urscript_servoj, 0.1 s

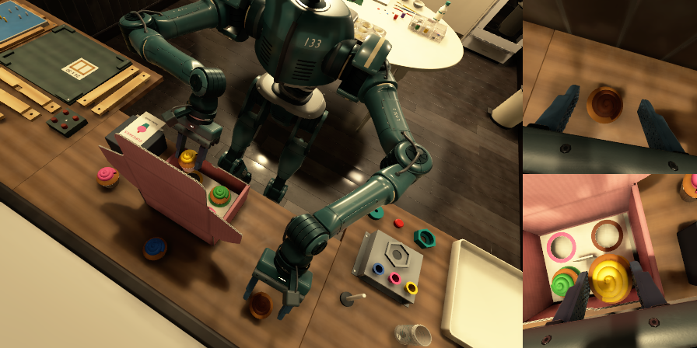R joints 87 24 -79 102 -115 94 74, 515 -53 131, 43 1 -90, 0 -100 -1, 50. L joints 89 38 -92 66 -109 60 37, 694 292 87, 55 4 -83, 6 -100 0, 74. Torso joints 398. Base. Camera 788 222 715, -51 -14 -85, -50 85 16
servoj([1.5255, 0.4210, -1.3721, 1.7720, -2.0042, 1.6354, 1.2959]) # right
rq_move(139) # right
servoj([1.5612, 0.6716, -1.5981, 1.1567, -1.9055, 1.0528, 0.6448]) # left
rq_move(83) # left
set_torso([0.398])
set_base([0.000, 0.000, 0.0000])

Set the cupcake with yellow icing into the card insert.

servoj([1.4774, 0.4267, -1.4053, 1.7754, -2.0557, 1.5923, 1.3063]) # right
rq_move(142) # right
servoj([1.5184, 0.6681, -1.6075, 1.1506, -1.9297, 1.0091, 0.6613]) # left
rq_move(90) # left
